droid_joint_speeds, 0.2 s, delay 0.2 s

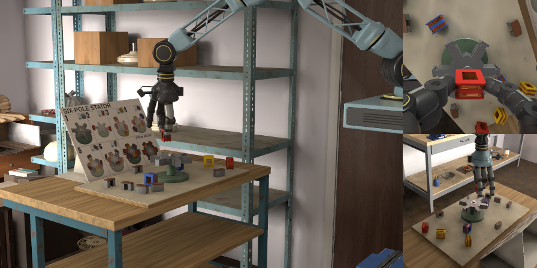R joints -41 51 -13 76 6 51 61, 762 425 1049, 9 -6 -99, 85 -52 11, 34, tips 0 -29 175, 30 96 176, 0 27 177, -30 96 176. Torso joints 635. Camera -572 1931 1385, 60 -78 -17, -79 -61 0

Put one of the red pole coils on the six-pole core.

[0.00, 0.25, 0.19, -0.13, -0.16, -0.19, -0.57, 0.88, 0.000, 0.000, 0.000, 0.000, 0.000, 0.000, 0.000, 0.000, 0.000, 0.000, 0.000, 0.000, 0.000]
